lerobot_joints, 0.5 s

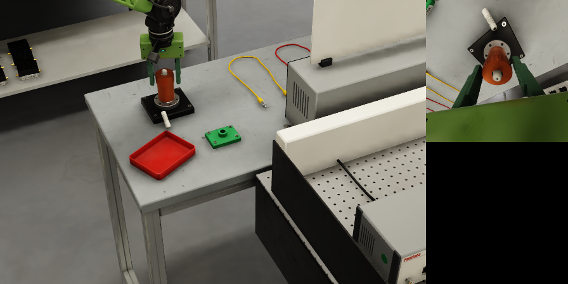R joints -8 41 87 0 52 -52, 932 127 91, 0 0 -100, -87 50 0, 59. Torso joints 613. Camera 222 -1301 1191, 39 66 -64, 84 -53 -3
{"j1.pos": -8.3, "j2.pos": 41.4, "j3.pos": 86.7, "j4.pos": -0.1, "j5.pos": 52.0, "j6.pos": -51.9, "grip.pos": 57, "t1.pos": 613.2}

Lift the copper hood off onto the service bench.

{"j1.pos": -8.3, "j2.pos": 41.4, "j3.pos": 86.9, "j4.pos": -0.1, "j5.pos": 51.8, "j6.pos": -5.9, "grip.pos": 57, "t1.pos": 613.2}
